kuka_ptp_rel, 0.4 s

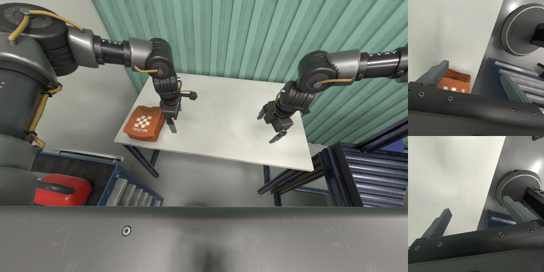R joints 103 40 -121 116 -60 -5 57, 484 -265 242, 9 7 -99, -96 -27 -11, 110. L joints 98 15 -112 96 -68 3 -105, 533 123 243, 4 -1 -100, -99 10 -4, 110. Torso joints 882. Base. Head 0 58. Camera 119 0 763, 53 0 -85, 0 -100 0

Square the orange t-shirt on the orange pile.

END
